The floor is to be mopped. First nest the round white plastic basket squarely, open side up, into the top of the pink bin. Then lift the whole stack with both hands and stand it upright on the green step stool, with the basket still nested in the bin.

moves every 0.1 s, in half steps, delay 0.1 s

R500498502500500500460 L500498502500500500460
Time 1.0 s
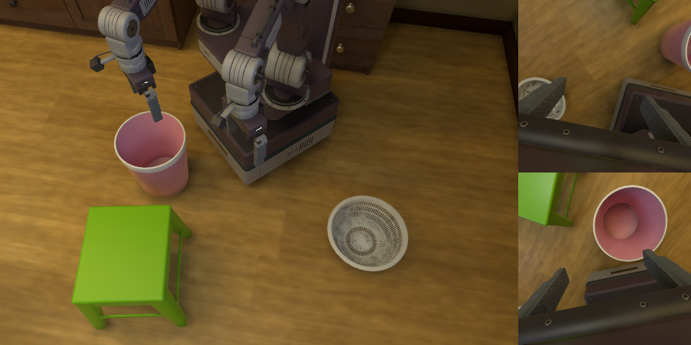C561 R425718427500600500444500583110e450652485 L491713388500600500444500583110e518634445

R497500507498502500460 L507510497502506500460
R491506517496504497460 L516526491502514502460
R485508524496506497475 L525544486504522503478
R481508527496506497500 L534556484506530503500
R480510531494508497500 L538564481507534503500
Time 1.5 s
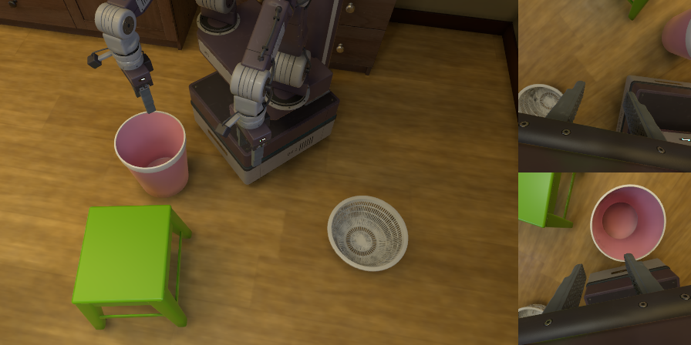C561 R422720430502600498446503584058e449650488 L495720386499600503454497589058e518635443

R479512537493510497500 L539564479507534503500
R480514541493512497500 L539564479508534501500
R480516543493512497500 L541566477506534501500
R479518545493510497500 L543566477506534501500
R481518547493512497500 L543566477508536500500
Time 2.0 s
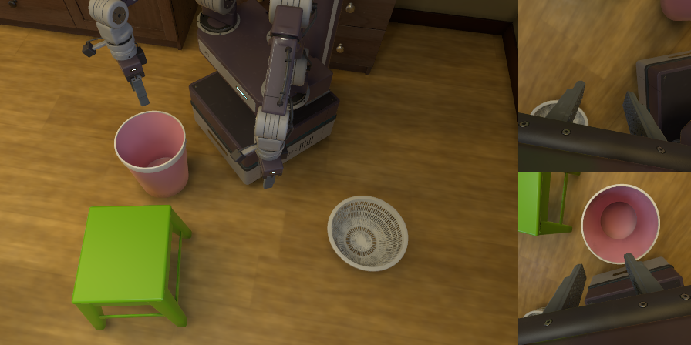C561 R417724440504599491455510589058e448645497 L506738381498599512483488598058e517638429

R483518548493512497500 L543566476508536500500
R485518548493512497500 L545568476508536500500
R485518548493512497500 L545566476506536499500
R487518548491514496500 L547566478507536497500
R489520549493514497500 L547566476507536495500
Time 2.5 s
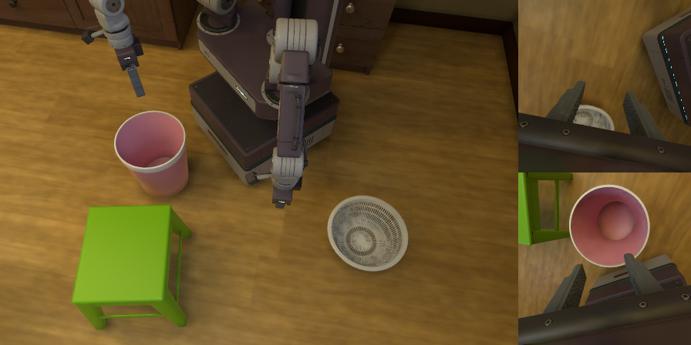C561 R412729452507598483465519592058e448641507 L517756375502598521516479597058e519647411

R490520551492514499500 L547564476507536495500
R492520551492514499500 L547564476507536495500
R494522552492514499500 L549562477507536495500
R495522550492514499500 L549562475507536493500
R497520550492514499500 L549562475508536491500
